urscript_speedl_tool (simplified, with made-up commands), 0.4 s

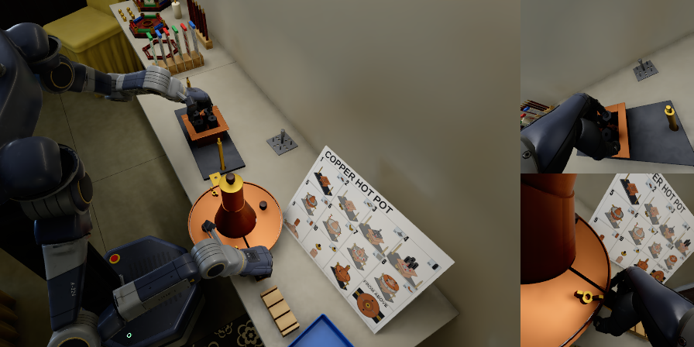R -16 912 378, 2 100 1, 91 -2 41, 37, tips 15 11 124, 15 83 126, 7 43 74, -10 40 66, -22 39 60. L -206 788 864, 0 100 0, -68 0 -74, 32, tips 15 -14 125, 15 -79 126, 7 -44 74, -10 -40 66, -22 -39 59. Base. Camera 1741, 0 79 62, 100 1 0

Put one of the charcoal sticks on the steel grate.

right: speedl(in_tool([0.000, 0.000, 0.000, 0.00, 0.00, 0.00]), a=5)
right: rq_move(158)
right: set_thumb([0.000, 0.000, 0.000])
right: set_index([0.000, 0.000, 0.000])
right: set_middle([0.000, 0.000, 0.000])
right: set_ring([0.000, 0.000, 0.000])
right: set_little([0.000, 0.000, 0.000])
left: speedl(in_tool([-0.047, -0.128, 0.053, 0.01, 0.01, -0.22]), a=5)
left: rq_move(170)
left: set_thumb([0.000, 0.000, 0.000])
left: set_index([0.000, 0.000, 0.000])
left: set_middle([0.000, 0.000, 0.000])
left: set_ring([0.000, 0.000, 0.000])
left: set_little([0.000, 0.000, 0.000])
set_base([0.000, 0.000, 0.000])
